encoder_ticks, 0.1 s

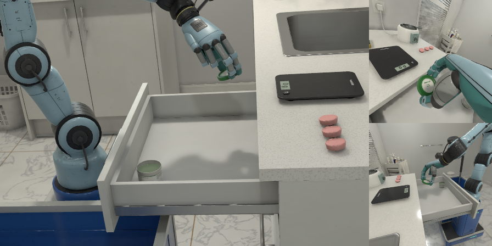R joints 64 -22 13 123 -55 60 122, 293 -441 215, 2 -35 -94, -89 -42 14, 67, tips 18 12 148, 29 97 149, 8 97 149, -12 49 71, -25 48 64. Camera -1082 -517 724, 89 14 -43, 11 -99 -9
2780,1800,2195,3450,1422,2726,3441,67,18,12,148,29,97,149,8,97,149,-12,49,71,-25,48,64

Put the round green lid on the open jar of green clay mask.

2811,1735,2189,3503,1436,2772,3439,52,18,18,148,28,94,149,8,94,148,-12,49,71,-25,48,64
